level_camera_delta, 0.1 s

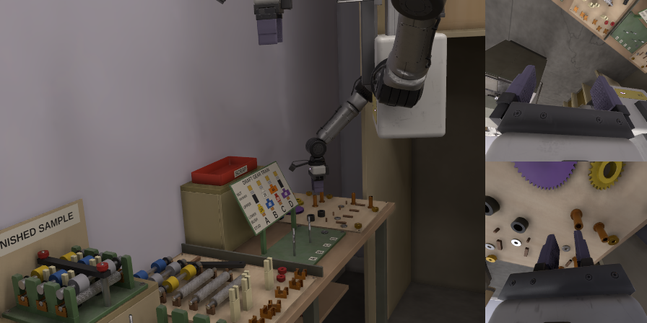R 266 669 2214, 0 100 -1, -9 1 100, 28. L 59 26 1224, 0 100 0, 17 0 98, 94. Base. Camera 756, -2 23 97, 100 7 0

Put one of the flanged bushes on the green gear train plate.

R496495509500500500500 L500500500 B500500500
